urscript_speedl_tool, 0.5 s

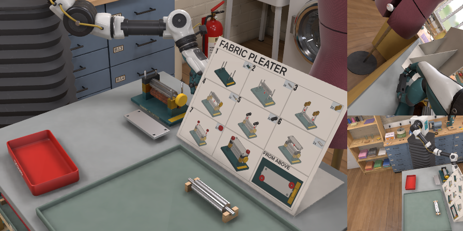R 82 739 1339, -10 98 -15, 75 -2 -66, 43, tips 15 17 124, 24 82 126, 6 67 124, -10 42 58, -22 41 52. Base. Camera 786, 0 52 85, 100 0 0

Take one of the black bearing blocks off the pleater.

speedl(in_tool([0.009, -0.002, 0.049, 0.00, 0.00, 0.00]), a=5)
rq_move(173)
set_thumb([-0.001, -0.024, 0.005])
set_index([0.001, 0.012, 0.002])
set_middle([0.000, 0.006, 0.002])
set_ring([0.000, 0.001, 0.000])
set_little([-0.001, 0.000, -0.001])
set_base([0.000, 0.000, 0.000])
